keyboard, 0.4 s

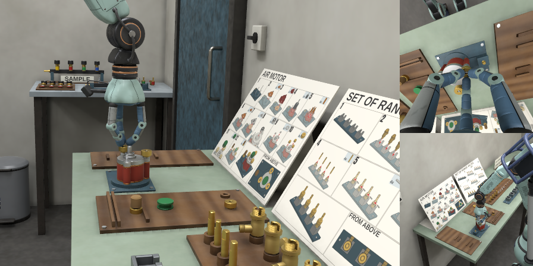R -171 270 1110, 0 100 0, 54 0 84, 8, tips 0 -12 147, 10 6 146, -10 6 147. Base. Camera 364, 1 22 98, 100 -4 0

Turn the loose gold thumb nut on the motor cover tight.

> q49
